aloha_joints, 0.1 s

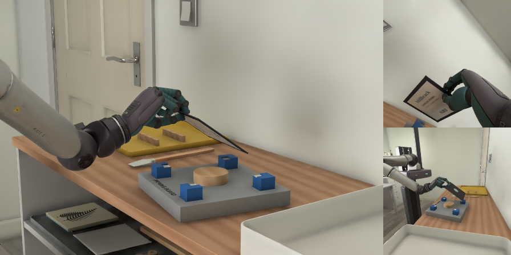R joints 72 94 45 114 -87 -63 -24, 539 1 160, 86 41 -31, 28 13 95, 0, tips 15 41 122, 23 55 125, 7 55 124, -10 43 56, -22 42 51. Torso joints 793. Base. Camera 455 -1273 419, 8 97 -22, 100 -8 0
[1.251, 1.639, 0.783, 1.987, -1.514, -1.094, -0.421, 0.00, 0.015, 0.041, 0.122, 0.023, 0.055, 0.125, 0.007, 0.055, 0.124, -0.010, 0.043, 0.056, -0.022, 0.042, 0.051, 0.793, 0.000, 0.000, 0.000]

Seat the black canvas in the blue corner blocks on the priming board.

[1.322, 1.620, 0.777, 1.931, -1.518, -1.122, -0.357, 0.00, 0.016, 0.050, 0.119, 0.022, 0.048, 0.122, 0.006, 0.049, 0.121, -0.010, 0.043, 0.055, -0.021, 0.041, 0.052, 0.794, 0.000, 0.000, 0.000]
